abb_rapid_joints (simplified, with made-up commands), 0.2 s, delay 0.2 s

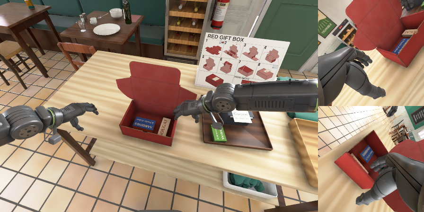R joints 96 48 -122 112 81 -26 -14, 477 -113 911, 18 -5 -98, 23 97 -1, 72, tips 12 -3 105, 18 82 105, 3 82 105, -11 82 102, -23 81 89. L joints 62 86 -86 123 62 -21 14, 452 272 941, 20 -13 -97, -80 55 -24, 66, tips 13 0 104, 17 -78 105, 4 -79 105, -10 -79 102, -23 -80 90. Torso joints 752. Base. Head 0 50. Camera 130 1 1418, 64 0 -77, 0 -100 0
T_ROB_R: MoveAbsJ [96.5,48.0,-121.8,111.9,81.2,-25.6,-14.1], v10, fine, tool0;
T_ROB_R: g_MoveTo 71.8;
T_ROB_R: Set_thumb [12.2,-2.8,104.8];
T_ROB_R: Set_index [17.9,81.5,105.4];
T_ROB_R: Set_middle [3.0,81.6,105.3];
T_ROB_R: Set_ring [-10.7,81.9,102.4];
T_ROB_R: Set_little [-23.1,80.9,89.3];
T_ROB_L: MoveAbsJ [62.1,85.6,-86.0,123.2,62.5,-20.9,14.4], v10, fine, tool0;
T_ROB_L: g_MoveTo 65.9;
T_ROB_L: Set_thumb [13.0,-0.1,104.3];
T_ROB_L: Set_index [17.3,-78.5,105.5];
T_ROB_L: Set_middle [3.8,-78.8,105.4];
T_ROB_L: Set_ring [-10.5,-79.2,102.4];
T_ROB_L: Set_little [-23.2,-80.2,89.8];
Set_torso [752.3];
Set_base [0.0,0.0,0.0];
Set_head [-0.1,50.3];

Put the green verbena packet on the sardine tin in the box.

T_ROB_R: MoveAbsJ [91.1,64.4,-114.0,100.5,123.4,-46.8,-68.7], v400, fine, tool0;
T_ROB_R: g_MoveTo 72.4;
T_ROB_R: Set_thumb [12.2,-2.9,104.7];
T_ROB_R: Set_index [17.9,81.5,105.3];
T_ROB_R: Set_middle [3.0,82.3,105.2];
T_ROB_R: Set_ring [-10.7,82.0,102.3];
T_ROB_R: Set_little [-23.0,82.2,88.8];
T_ROB_L: MoveAbsJ [61.9,85.5,-85.6,123.1,62.8,-21.1,14.1], v10, fine, tool0;
T_ROB_L: g_MoveTo 66.2;
T_ROB_L: Set_thumb [12.8,-0.8,104.5];
T_ROB_L: Set_middle [3.8,-79.0,105.4];
T_ROB_L: Set_ring [-10.5,-79.3,102.3];
T_ROB_L: Set_little [-23.1,-79.5,90.2];
Set_torso [751.3];
Set_base [0.0,-0.1,0.0];
